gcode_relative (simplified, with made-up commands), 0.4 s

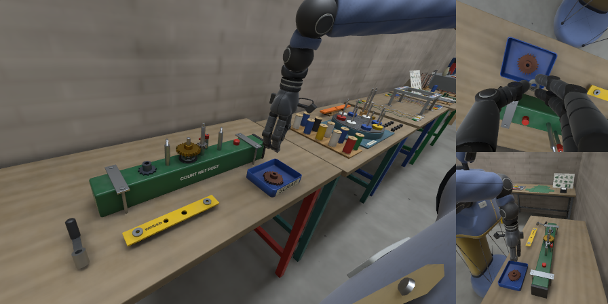R 534 -364 152, 1 0 -100, -29 96 -1, 9, tips 0 -16 176, 15 15 178, -15 16 177. Camera 152 163 472, 65 -56 -51, -60 -79 11

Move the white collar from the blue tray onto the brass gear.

G91 G1 X44.0 Y71.4 Z36.3 A-0.1 B-0.2 C21.0 S0.0
M100 (index) 0.0 -1.1 -0.1
